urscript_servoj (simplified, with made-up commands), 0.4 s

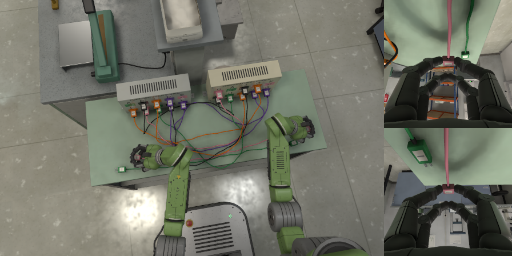R joints 7 -20 69 56 -8 -116 22, 479 -429 917, 2 -73 -69, 100 2 0, 18, tips 18 -16 146, 18 18 146, -18 6 146, -18 -4 146. L joints -15 -34 78 60 -6 -121 28, 480 281 919, 22 70 -68, -95 31 0, 18, tips 18 17 146, 18 -17 146, -18 -5 146, -18 6 146. Torso joints 699. Base. Camera 280 91 2014, 25 -4 -97, -17 -99 0
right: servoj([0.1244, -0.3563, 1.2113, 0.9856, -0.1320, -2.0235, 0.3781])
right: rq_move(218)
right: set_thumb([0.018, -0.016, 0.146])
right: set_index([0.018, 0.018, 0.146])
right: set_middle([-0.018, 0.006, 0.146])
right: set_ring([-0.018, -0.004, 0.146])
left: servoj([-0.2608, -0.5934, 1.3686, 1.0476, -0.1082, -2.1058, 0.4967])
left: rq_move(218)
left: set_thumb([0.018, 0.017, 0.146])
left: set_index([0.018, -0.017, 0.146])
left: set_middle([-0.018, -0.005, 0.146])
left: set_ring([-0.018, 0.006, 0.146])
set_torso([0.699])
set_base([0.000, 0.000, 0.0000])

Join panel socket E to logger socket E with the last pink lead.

right: servoj([0.0902, -0.4375, 1.2901, 1.1272, -0.1156, -1.9114, 0.0385])
right: rq_move(249)
right: set_thumb([0.018, -0.005, 0.142])
right: set_index([0.018, 0.002, 0.140])
right: set_middle([-0.018, -0.008, 0.139])
right: set_ring([-0.018, 0.011, 0.138])
left: servoj([-0.3368, -0.5843, 1.4294, 1.1138, -0.1020, -2.0592, 0.2497])
left: rq_move(249)
left: set_thumb([0.018, 0.006, 0.142])
left: set_index([0.018, -0.001, 0.140])
left: set_middle([-0.018, 0.009, 0.138])
left: set_ring([-0.018, -0.009, 0.138])
set_base([0.000, 0.000, 0.0001])
